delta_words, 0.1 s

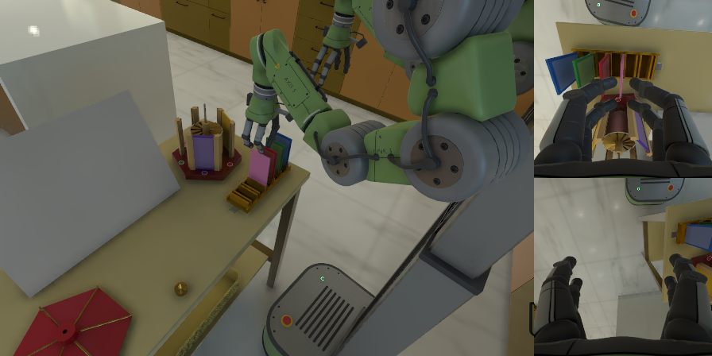R 247 416 943, 0 100 0, -67 0 -74, 126, tips 18 -74 147, 18 74 147, -18 74 147, -18 -74 147. L 31 506 659, -1 100 0, -54 0 -84, 16, tips 18 16 147, 18 -16 147, -18 -16 146, -18 16 147. Base. Camera 1480, 7 69 72, 100 -10 0

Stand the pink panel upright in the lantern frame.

R left 1 tipaway 0 L right 5 down 6 near 1 cw 2 open 1t500500500i500500500m500500500r500500500 B500500500
